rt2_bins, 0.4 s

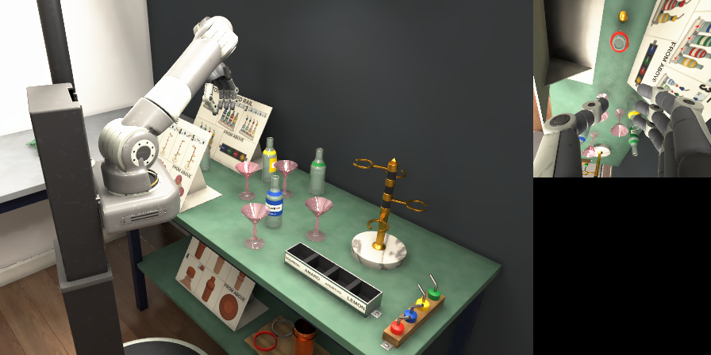R 492 483 292, 10 -13 -99, 86 51 2, 45, tips 0 -35 176, 30 33 178, 0 33 178, -30 33 178. Base. Camera -112 -1099 879, 40 79 -47, 90 -44 3

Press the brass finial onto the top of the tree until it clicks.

0 102 195 110 126 130 138 179 128 128 128 128 128 128 128 128 128 128 128 128 128 128 128
